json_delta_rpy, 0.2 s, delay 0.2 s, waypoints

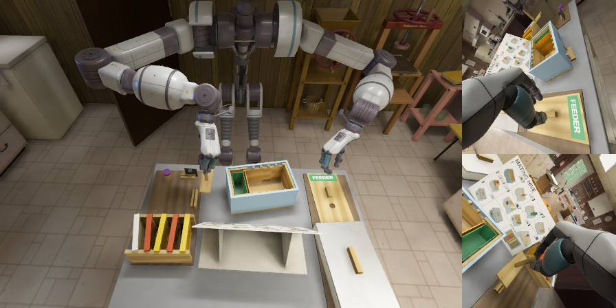R 653 -169 257, 9 -33 -94, 97 25 1, 0, tips 29 44 153, 30 74 157, 8 40 112. L 567 363 151, 22 14 -97, -47 88 2, 31, tips 21 -32 153, 30 -84 155, 6 -84 154. Base. Camera 1238 -70 954, -68 0 -73, 1 100 0

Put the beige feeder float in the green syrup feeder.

{"right": {"position": {"x": -19.0, "y": 96.4, "z": 3.2}, "rotation": {"roll": 0.2, "pitch": 0.3, "yaw": 0.3}, "thumb": {"thumb_x": 0.3, "thumb_y": 3.6, "thumb_z": -0.3}, "index": {"index_x": -0.5, "index_y": -3.1, "index_z": -1.7}, "middle": {"middle_x": 0.0, "middle_y": -0.1, "middle_z": -0.2}}, "left": {"position": {"x": 0.4, "y": 0.3, "z": 0.8}, "rotation": {"roll": -0.2, "pitch": -0.3, "yaw": 0.3}, "thumb": {"thumb_x": 0.8, "thumb_y": -1.2, "thumb_z": -1.4}, "index": {"index_x": -0.1, "index_y": 0.2, "index_z": 0.1}, "middle": {"middle_x": 0.0, "middle_y": 0.7, "middle_z": -0.7}}, "base": {"forward": -0.4, "left": 0.2, "turn_left": 0.0}}
